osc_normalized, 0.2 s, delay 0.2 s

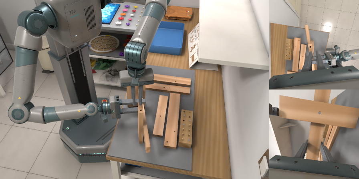R 582 -40 931, 66 75 0, 0 0 -100, 50. L 633 -138 1074, 2 1 -100, -66 -75 -2, 15. Base. Camera 1085 -628 1818, -49 51 -71, 73 68 -1

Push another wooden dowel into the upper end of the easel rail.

[-0.001, 0.001, 0.001, 0.000, 0.000, 0.000, 0.38, 0.000, -0.003, 0.048, 0.004, 0.014, -0.004, 0.76, 0.000, 0.000, 0.000]
